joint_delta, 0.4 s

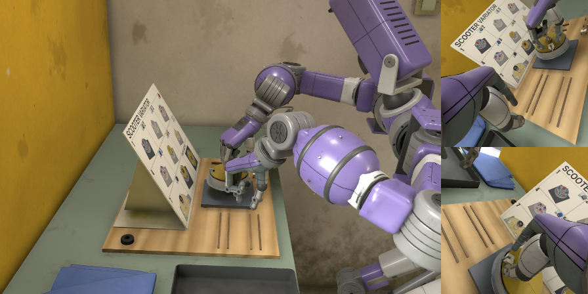R joints 128 32 -82 117 65 -75 54, 508 20 112, 0 0 -100, 83 56 0, 18, tips 15 24 124, 15 70 126, 6 45 72, -10 40 66. L joints 131 79 -77 125 93 -67 13, 471 239 150, 0 0 -100, -82 57 0, 11, tips 15 -28 124, 15 -65 125, 7 -43 74, -10 -40 66. Torso joints 252. Base. Camera 441 1114 657, 9 -91 -40, -99 -11 2

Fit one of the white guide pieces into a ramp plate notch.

R506500507501510493500499t500500500i500499500m500499502r500500500 L500500500500500500500501t500500500i500500500m500500500r500500500
